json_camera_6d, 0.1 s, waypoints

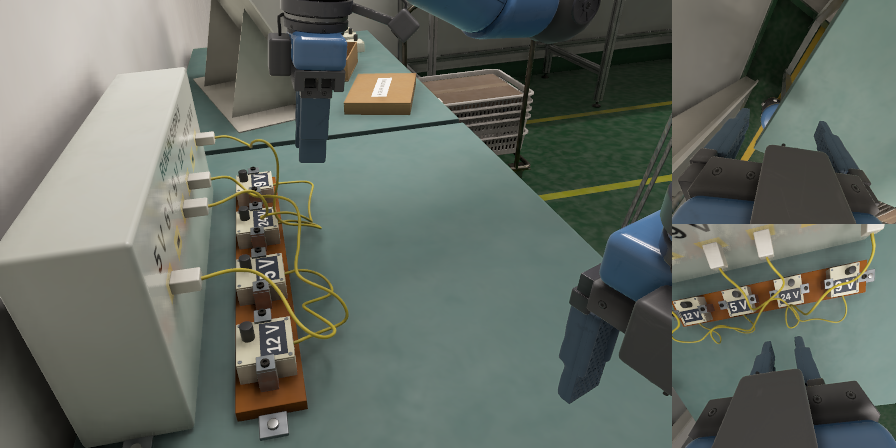R -29 -89 564, -7 85 52, -16 -52 84, 31. L 180 119 279, 7 84 54, -49 -44 75, 94. Base. Camera 365, -7 -84 -54
{"right": {"position": [-0.029, -0.089, 0.564], "rotation": [-0.985, 0.027, -0.173, -0.161, -0.523, 0.837], "gripper": 0.031}, "left": {"position": [0.180, 0.119, 0.279], "rotation": [-0.868, 0.316, -0.382, -0.492, -0.444, 0.749], "gripper": 0.094}, "base": [0.000, 0.000, 0.000]}

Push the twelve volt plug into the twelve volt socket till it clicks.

{"done": true}
